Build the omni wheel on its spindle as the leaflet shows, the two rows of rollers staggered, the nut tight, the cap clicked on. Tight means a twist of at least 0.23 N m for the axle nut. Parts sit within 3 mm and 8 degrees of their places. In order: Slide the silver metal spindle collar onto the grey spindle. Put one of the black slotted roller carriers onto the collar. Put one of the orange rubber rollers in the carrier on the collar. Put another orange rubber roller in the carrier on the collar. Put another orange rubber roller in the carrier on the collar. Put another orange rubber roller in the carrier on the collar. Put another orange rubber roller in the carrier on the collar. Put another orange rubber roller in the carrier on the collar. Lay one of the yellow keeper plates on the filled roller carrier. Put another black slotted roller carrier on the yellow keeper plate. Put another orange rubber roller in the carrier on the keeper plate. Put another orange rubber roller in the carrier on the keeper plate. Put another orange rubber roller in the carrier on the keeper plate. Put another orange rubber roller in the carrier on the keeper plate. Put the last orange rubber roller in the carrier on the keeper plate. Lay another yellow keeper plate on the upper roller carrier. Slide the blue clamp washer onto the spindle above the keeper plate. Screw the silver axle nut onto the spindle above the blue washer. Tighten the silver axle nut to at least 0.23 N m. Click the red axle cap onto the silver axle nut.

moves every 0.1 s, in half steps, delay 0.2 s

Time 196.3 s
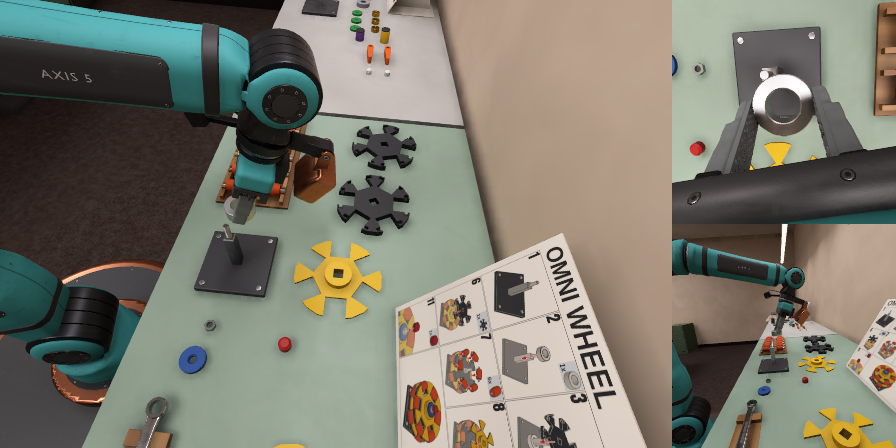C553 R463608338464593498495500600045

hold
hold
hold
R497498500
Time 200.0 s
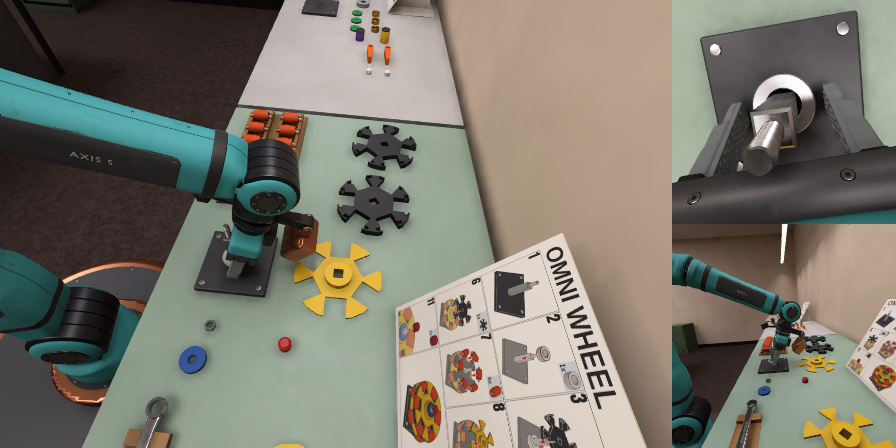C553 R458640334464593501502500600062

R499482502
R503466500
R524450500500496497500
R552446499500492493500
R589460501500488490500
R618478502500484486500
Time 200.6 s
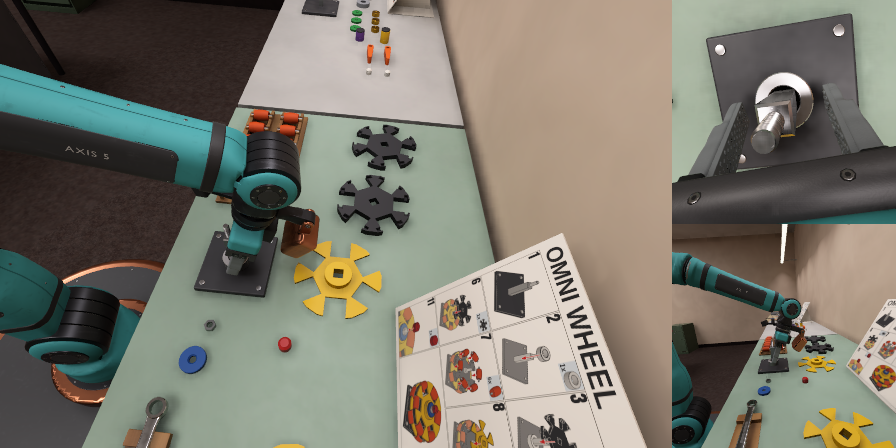C553 R459636334464593501501500600062

R638494509500482483500
R642502516501480481540
R643502526501478481540
R642504538502478480537
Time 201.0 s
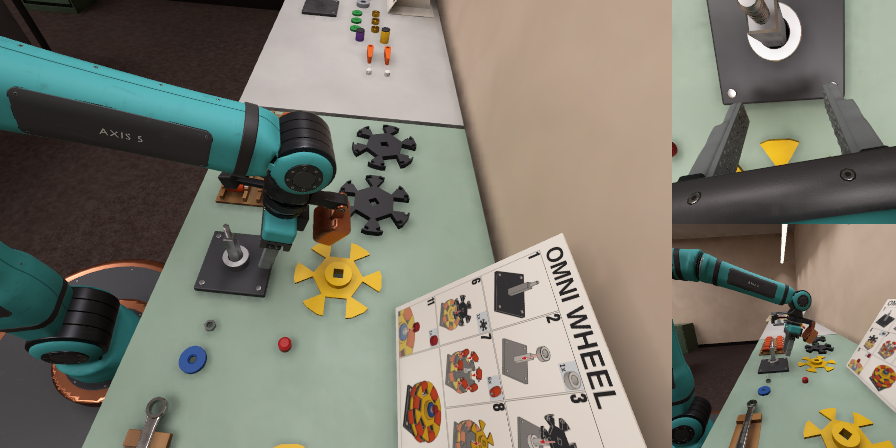C553 R475631335471596498494500600062

R636504553504478481500
R627504569505478479500
R613502589505478479500
R599502606507478480500
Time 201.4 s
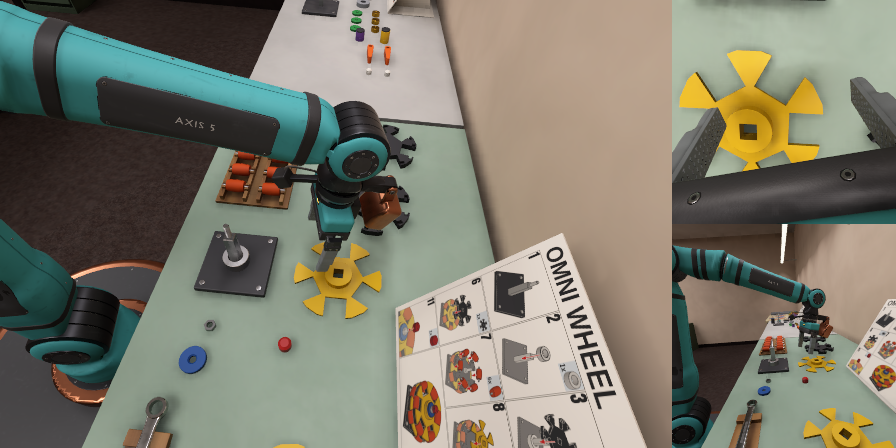C553 R498632340481598496482500598104

R584502620505478482500
R574502625507480483500
R562510617506482485500
R551518602506486487500
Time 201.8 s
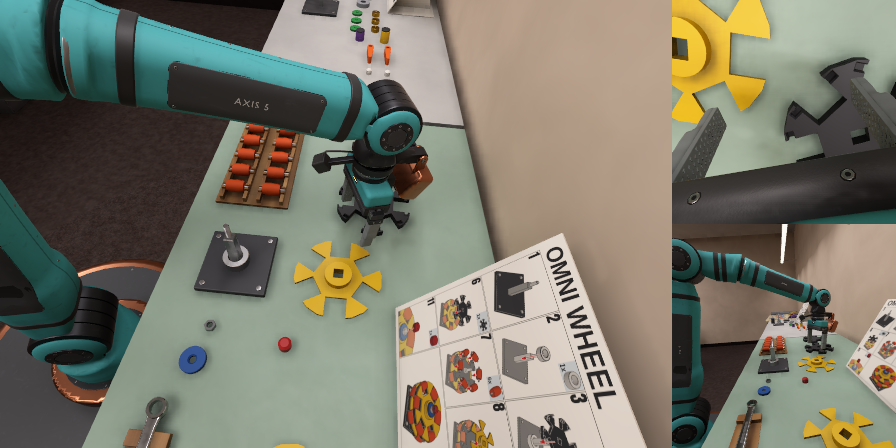C553 R516633355491600497470500595104

R534526573505490489500
R519530543
R506522519
hold
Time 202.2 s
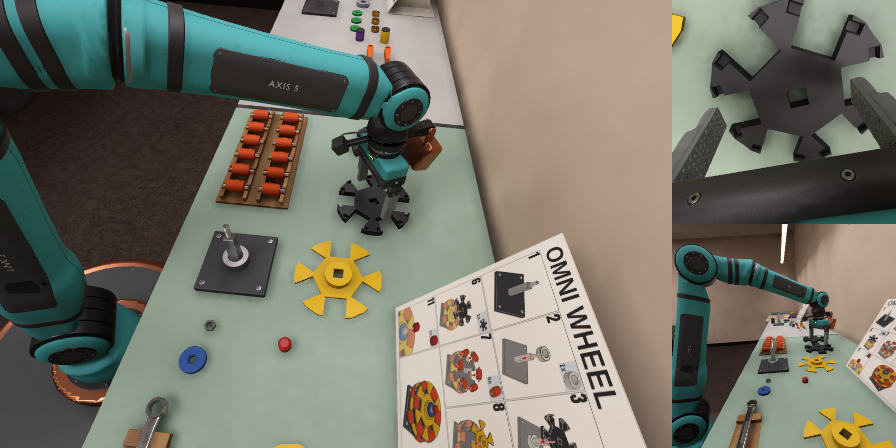C553 R525635372498600499462500592104

hold
hold
hold
R500508497
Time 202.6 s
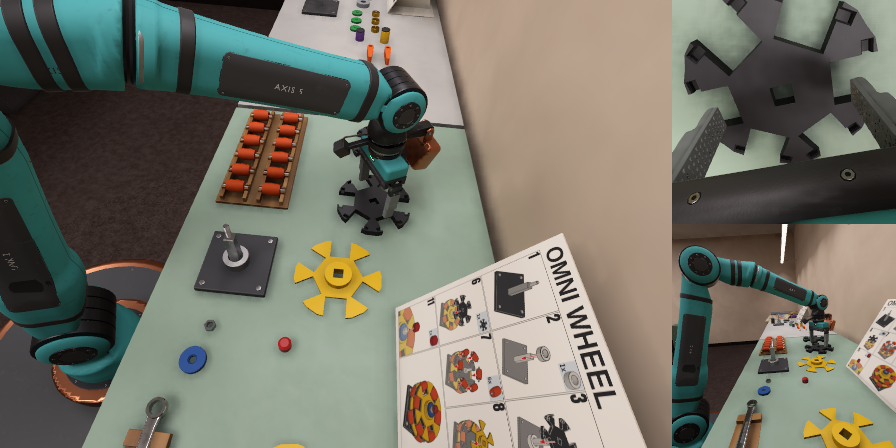C553 R526638375500600500461500592104

R498518496500498500500
R498526496
R500526497
R498516499
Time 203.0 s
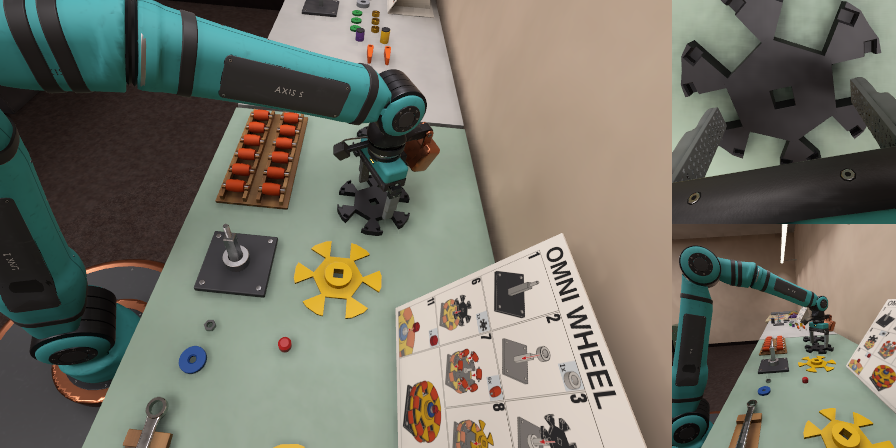C553 R526640374500600500460500592104

hold
hold
hold
R498498499500500500460
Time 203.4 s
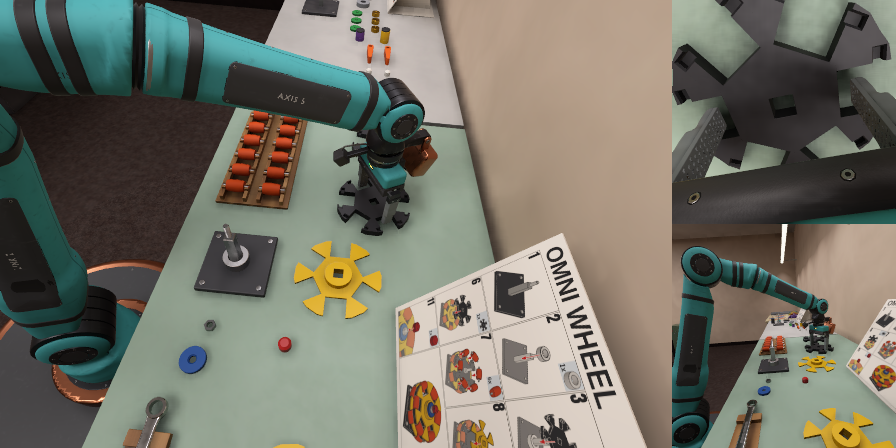C553 R526643374500600500460500592104

R500498497500500500460
R500498497500500500460
R498498499500500500490
R498488499500500500490
R497472498500500500490
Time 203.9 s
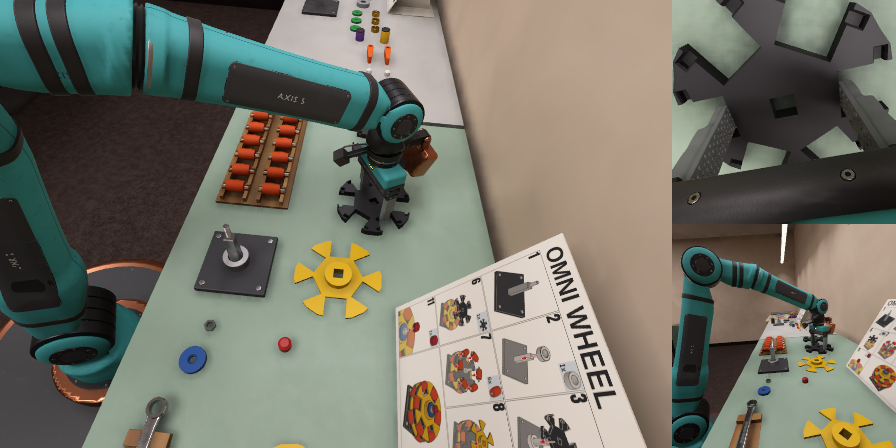C553 R526643374500600500460500592086

R490444493500502500500
R478416487500506500500
R453402472500510500500
R426406456500516500500
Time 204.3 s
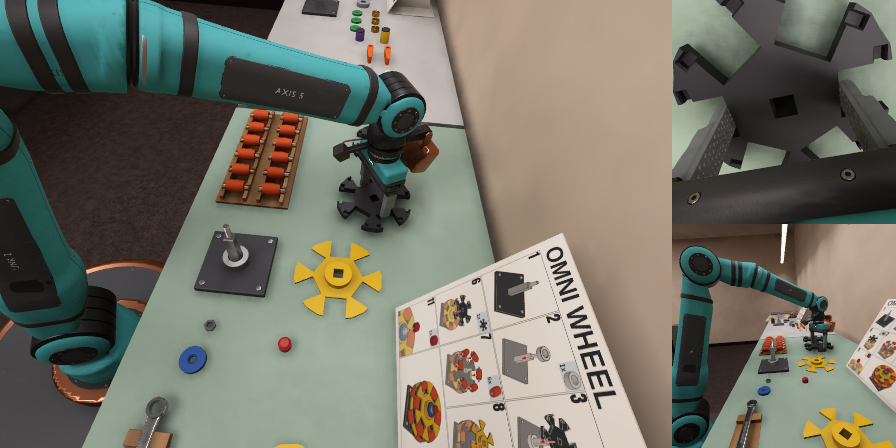C553 R525639374500600500460500592086

R402418441500520500500
R388430434500522500500
R381438429500524500500
R380442428500524500500
